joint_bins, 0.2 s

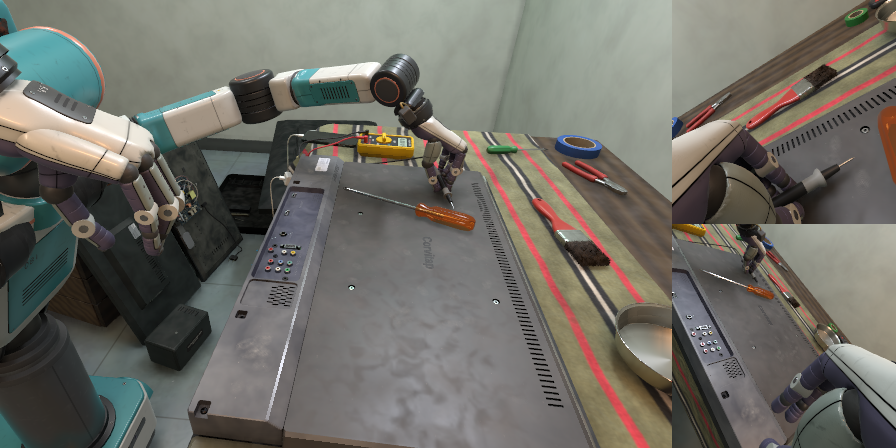R joints 129 56 -41 116 105 -112 41, 449 -211 985, 0 0 -100, 91 42 0, 24, tips 15 28 122, 21 67 123, 4 68 123, -13 68 119, -27 69 108. L joints -52 142 90 66 81 -69 39, 810 235 818, 2 -14 -99, -99 -12 -1, 1, tips 15 -39 122, 21 -59 122, 4 -52 122, -13 -51 118, -28 -53 107. Torso joints 64. Camera 647 -491 1193, -5 83 -55, 100 8 3

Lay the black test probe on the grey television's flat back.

128 128 128 128 128 128 128 65 128 128 128 128 128 128 128 128 128 128 128 128 128 128 128 128 128 128 128 128 128 128 23 128 133 128 128 124 129 128 124 128 128 124 128 128 124 129 128
